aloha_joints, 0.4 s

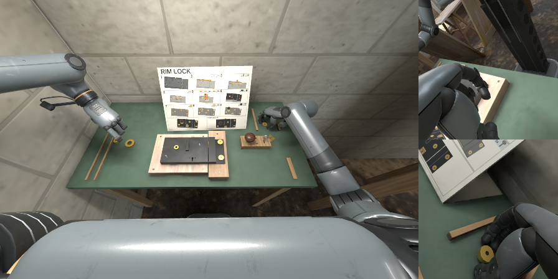R joints 13 39 -11 95 51 -61 -17, 600 -309 867, 3 1 -100, 86 51 3, 32, tips 16 23 124, 26 71 125, 6 71 125, -13 40 67. L joints 98 90 -113 101 143 -79 -114, 438 355 1008, 0 0 -100, 56 83 0, 20, tips 17 -21 107, 26 -72 109, 6 -43 74, -13 -40 66. Torso joints 711. Base. Camera 120 0 1453, 55 -1 -84, -1 -100 0
[1.712, 1.578, -1.974, 1.761, 2.491, -1.382, -1.982, 0.21, 0.017, -0.021, 0.107, 0.026, -0.072, 0.109, 0.006, -0.043, 0.074, -0.013, -0.040, 0.066, 0.224, 0.678, -0.198, 1.659, 0.892, -1.072, -0.298, 0.33, 0.016, 0.023, 0.124, 0.026, 0.071, 0.125, 0.006, 0.071, 0.125, -0.013, 0.040, 0.067, 0.711, 0.000, 0.000, 0.000]

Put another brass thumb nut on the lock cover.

[1.711, 1.574, -1.973, 1.757, 2.493, -1.383, -1.982, 0.22, 0.017, -0.021, 0.107, 0.026, -0.072, 0.109, 0.006, -0.043, 0.075, -0.013, -0.041, 0.066, 0.223, 0.676, -0.199, 1.654, 0.892, -1.068, -0.300, 0.22, 0.017, 0.028, 0.124, 0.026, 0.065, 0.125, 0.006, 0.064, 0.125, -0.013, 0.040, 0.067, 0.711, 0.000, 0.000, 0.000]
